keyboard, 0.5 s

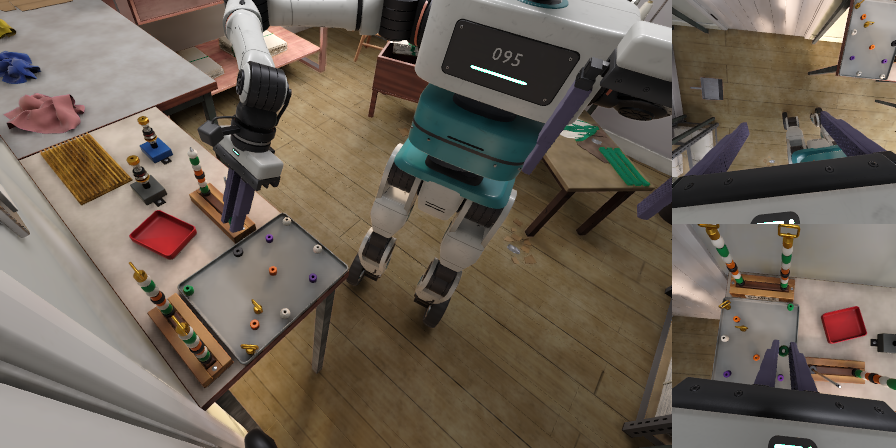R -158 514 392, -27 92 -27, -69 1 72, 18. L 338 274 294, 0 100 0, -87 0 49, 128. Base. Camera 667, 6 79 61, 100 -8 0

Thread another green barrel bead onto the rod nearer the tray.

R> a18 r43 w90 q2 x2
